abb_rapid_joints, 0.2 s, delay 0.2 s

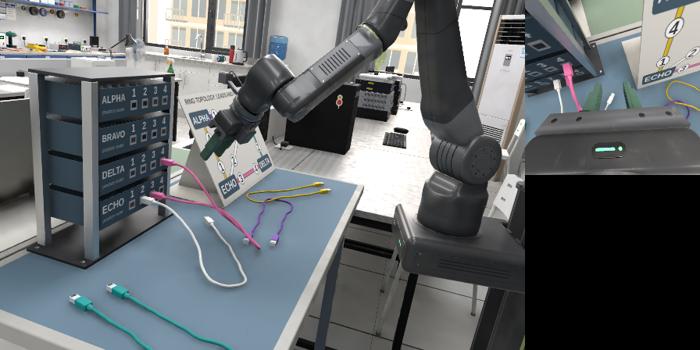R joints -29 37 94 -51 36 89, 632 155 166, 54 -22 -81, -37 -93 1, 38. Torso joints 480. Camera 374 1061 414, 15 -94 -29, -98 -18 11
MoveAbsJ [-29.1,37.1,93.7,-50.6,36.0,89.1], vmax, fine, tool0;
g_MoveTo 38.4;
Set_torso [480.0];

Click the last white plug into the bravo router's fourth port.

MoveAbsJ [-28.7,44.9,97.9,-61.5,33.5,108.5], vmax, fine, tool0;
